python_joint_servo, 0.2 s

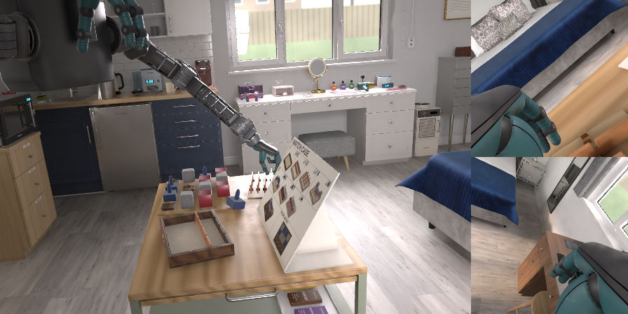R joints 77 67 -49 89 -108 83 -163, 598 -448 606, 0 0 -100, 100 0 0, 96, tips 15 -12 123, 21 106 124, 4 106 125, -13 107 122. L joints 15 60 -50 76 19 -27 67, 496 508 75, 4 0 -100, -94 -33 -4, 14, tips 15 -32 124, 24 -61 126, 6 -61 126, -10 -40 66. Torso joints 568. Base. Camera 1032 -936 590, -42 87 -28, 91 41 -7
right.servo_j([1.339, 1.163, -0.855, 1.560, -1.879, 1.454, -2.846])
right.gripper.move(0.096)
right.move_thumb(0.015, -0.012, 0.123)
right.move_index(0.021, 0.106, 0.124)
right.move_middle(0.004, 0.106, 0.125)
right.move_ring(-0.013, 0.107, 0.122)
left.servo_j([0.253, 1.044, -0.864, 1.333, 0.324, -0.470, 1.177])
left.gripper.move(0.014)
left.move_thumb(0.015, -0.032, 0.124)
left.move_index(0.024, -0.061, 0.126)
left.move_middle(0.006, -0.061, 0.126)
left.move_ring(-0.010, -0.040, 0.066)
torso.move(0.568)
base.move(0.000, 0.000, 0.000)

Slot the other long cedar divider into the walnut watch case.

left.servo_j([0.258, 1.010, -0.866, 1.285, 0.310, -0.450, 1.170])
left.move_thumb(0.015, -0.032, 0.125)
left.move_index(0.024, -0.062, 0.126)
